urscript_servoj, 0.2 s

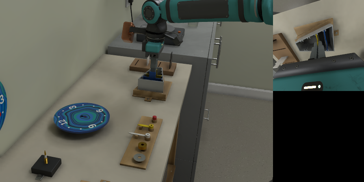R joints -5 -5 108 0 77 -28, 598 50 81, 0 0 -100, -55 83 0, 2. Camera -171 854 568, 65 -61 -46, -67 -74 3
servoj([-0.0940, -0.0874, 1.8857, -0.0047, 1.3397, -0.4929])
rq_move(251)

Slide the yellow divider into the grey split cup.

servoj([-0.0940, -0.0867, 1.8905, -0.0048, 1.3350, -0.4929])
rq_move(214)
